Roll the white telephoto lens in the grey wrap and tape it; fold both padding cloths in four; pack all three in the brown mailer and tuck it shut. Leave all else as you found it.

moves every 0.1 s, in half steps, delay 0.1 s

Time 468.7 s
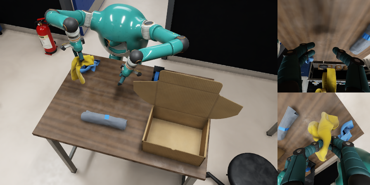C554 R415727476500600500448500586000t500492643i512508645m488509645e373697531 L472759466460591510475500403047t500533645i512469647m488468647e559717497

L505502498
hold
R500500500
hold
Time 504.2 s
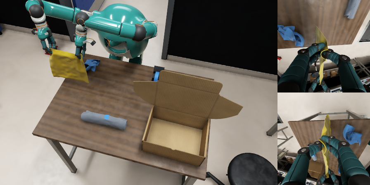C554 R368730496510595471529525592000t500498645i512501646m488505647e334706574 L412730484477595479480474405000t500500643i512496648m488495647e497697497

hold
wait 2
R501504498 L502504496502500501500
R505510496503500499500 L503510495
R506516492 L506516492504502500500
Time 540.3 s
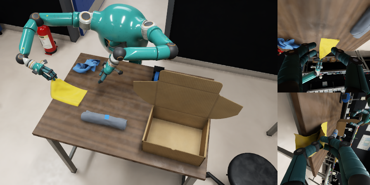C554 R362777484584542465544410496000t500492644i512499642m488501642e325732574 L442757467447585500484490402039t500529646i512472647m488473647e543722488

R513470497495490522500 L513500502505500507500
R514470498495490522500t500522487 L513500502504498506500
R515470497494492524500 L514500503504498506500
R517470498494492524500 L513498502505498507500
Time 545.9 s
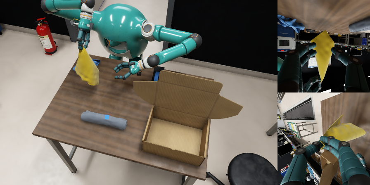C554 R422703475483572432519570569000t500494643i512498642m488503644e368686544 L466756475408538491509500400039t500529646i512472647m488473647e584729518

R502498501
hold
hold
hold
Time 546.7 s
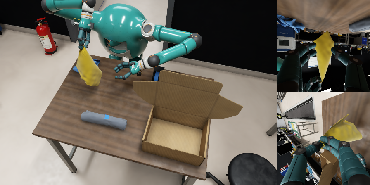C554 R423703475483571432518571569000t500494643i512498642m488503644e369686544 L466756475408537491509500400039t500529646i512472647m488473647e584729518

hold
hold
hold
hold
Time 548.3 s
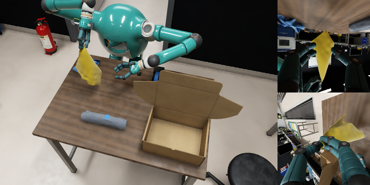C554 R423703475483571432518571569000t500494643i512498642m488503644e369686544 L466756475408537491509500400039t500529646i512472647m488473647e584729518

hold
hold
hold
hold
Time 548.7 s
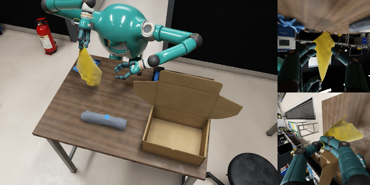C554 R423703475483571432518571569000t500494643i512498642m488503644e369686544 L466756475408537491509500400039t500529646i512472647m488473647e584729518

hold
hold
hold
hold
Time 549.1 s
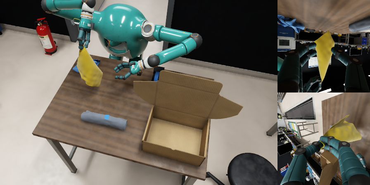C554 R423703475483571432518571569000t500494643i512498642m488503644e369686544 L466756475408537491509500400039t500529646i512472647m488473647e584729518

hold
hold
hold
hold
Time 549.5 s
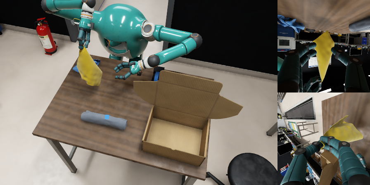C554 R423703475483571432518571569000t500494643i512498642m488503644e369686544 L466756475408537491509500400039t500529646i512472647m488473647e584729518

hold
hold
hold
hold
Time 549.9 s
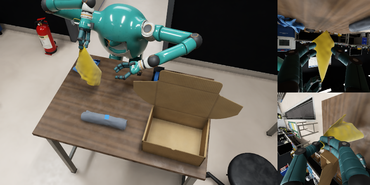C554 R423703475483571432518571569000t500494643i512498642m488503644e369686544 L466756475408537491509500400039t500529646i512472647m488473647e584729518

hold
hold
hold
hold
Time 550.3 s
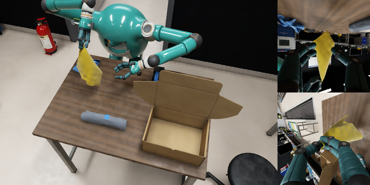C554 R423703475483571432518571569000t500494643i512498642m488503644e369686544 L466756475408537491509500400039t500529646i512472647m488473647e584729518

hold
hold
hold
L490500506500498500500
L480500512500496500500
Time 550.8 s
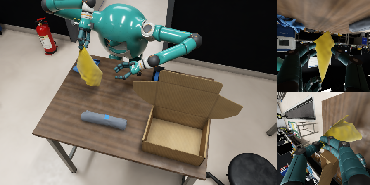C554 R423703475483571432518571569000t500494643i512498642m488503644e369686544 L466756475408537491510500400039t500529646i512472647m488473647e584729518

L469498520502494501500
L463498524501492503500
L460498525499490502500
L459498522499490502500
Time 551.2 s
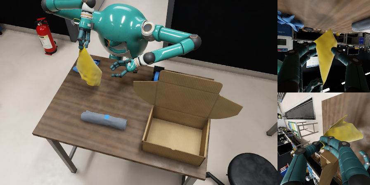C554 R423703475483571432518571569000t500494643i512498642m488503644e369686544 L459756479408536486515500401039t500529646i512472647m488473647e582729516

L463498519499492502500
L467500517501494503500
L470500514501494503500
L472500510500494500500
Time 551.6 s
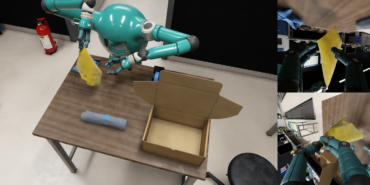C554 R423703475483571432518571569000t500494643i512498642m488503644e369686544 L451755483408535482520500402039t500529646i512472647m488473647e578727511

L476500508500494500500
L485500503499494502500
hold
hold
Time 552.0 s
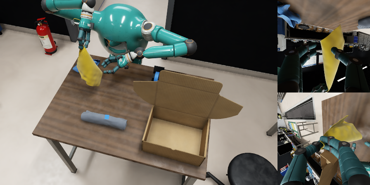C554 R423703475483571432518571569000t500494643i512498642m488503644e369686544 L447755485409534478523500403039t500529646i512472647m488473647e574730506

hold
hold
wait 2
L500498500
hold
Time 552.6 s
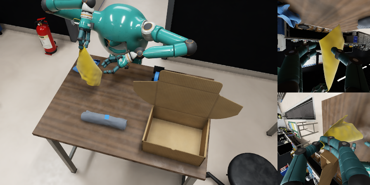C554 R423703475483571432518571569000t500494643i512498642m488503644e369686544 L447755485409534478524500403039t500529646i512472647m488473647e575730506

L500500500
hold
hold
R498500499501498503500
R496500498502496505500
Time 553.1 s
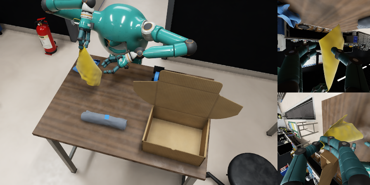C554 R423703475483571432517571569000t500494643i512498642m488503644e369686544 L447755485409534478524500403039t500529646i512472647m488473647e575730506

R497500496503494508500
R496500495503492511500
R493500496506490514500
R491500495507488517500
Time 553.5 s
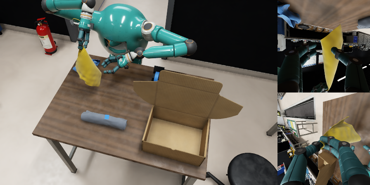C554 R422703474481571432509570571000t500494643i512498642m488503644e369686544 L447755485409534478524500403039t500529646i512472647m488473647e575730506

R490500493508486520500
R488500492509484522500
R488502494508482524500
R488502494508480524500
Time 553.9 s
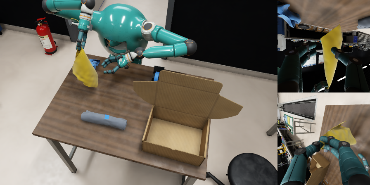C554 R419703473477572434490566575000t500494643i512498642m488503644e370686543 L447755485409534478524500403039t500529646i512472647m488473647e575730506

R488502494508482524500
R488500492508482524500
R490500493510482525500
R490502493510482523500
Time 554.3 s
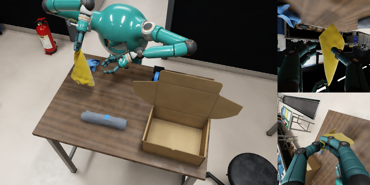C554 R417703471473571435468557576000t500494643i512498642m488503644e370686543 L447755485409534478524500403039t500529646i512472647m488473647e575730506

R490500493510482523500e505494503
R489500495512484524500
R489500495513484523500
R490502493515484523500
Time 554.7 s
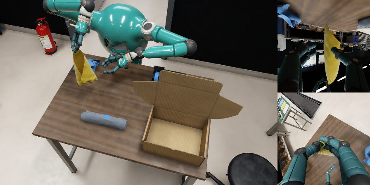C554 R415703470469571437452545575000t500494643i512498642m488503644e372685543 L447755485409534478524500403039t500529646i512472647m488473647e575730506

R488502492515486523500
R490500493515486523500
R492500494515484523500
R492500494513484523500
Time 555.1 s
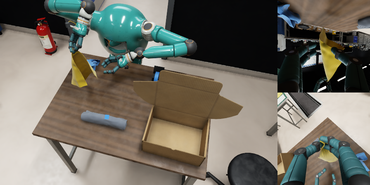C554 R412704469463572442436525572000t500494643i512498642m488503644e374685541 L447755485409534478524500403039t500529646i512472647m488473647e575730506

R491502495512486520500
R491502495512488520500
R494500495510490516500
R496500495507492513500
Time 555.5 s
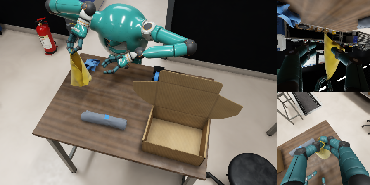C554 R410704467457571444426508567000t500494643i512498642m488504644e376685540 L447755485409534478524500403039t500529646i512472647m488473647e575730506

R496500498506494510500
R498502499505496507500
R500500500503498504500
R500500500
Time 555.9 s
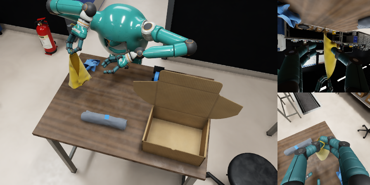C554 R409704467455571446423500564000t500494643i512498642m488504644e378685540 L447755485409534478524500403039t500529646i512472647m488473647e575730506

hold
hold
hold
hold
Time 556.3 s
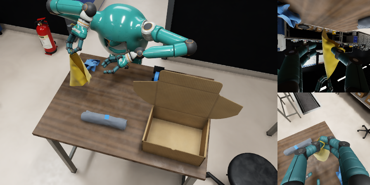C554 R409704467455571446423500564000t500494643i512498642m488504644e378685540 L447755485409534478524500403039t500529646i512472647m488473647e575730506

hold
hold
hold
hold
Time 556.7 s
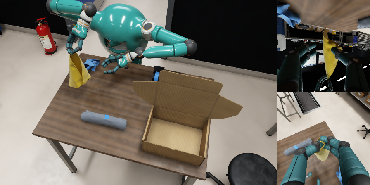C554 R409704467455571446423500564000t500494643i512498642m488504644e378685540 L447755485409534478524500403039t500529646i512472647m488473647e575730506

hold
hold
hold
hold
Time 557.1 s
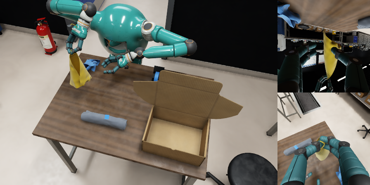C554 R409704467455571446423500564000t500494643i512498642m488504644e378685540 L447755485409534478524500403039t500529646i512472647m488473647e575730506

hold
hold
hold
hold
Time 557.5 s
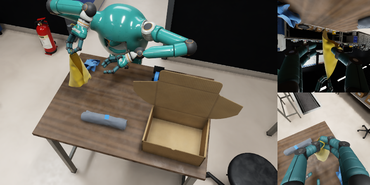C554 R409704467455571446423500564000t500494643i512498642m488504644e378685540 L447755485409534478524500403039t500529646i512472647m488473647e575730506

hold
hold
hold
hold
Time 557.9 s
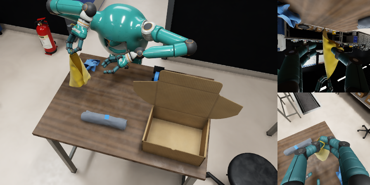C554 R409704467455571446423500564000t500494643i512498642m488504644e378685540 L447755485409534478524500403039t500529646i512472647m488473647e575730506

hold
hold
hold
hold
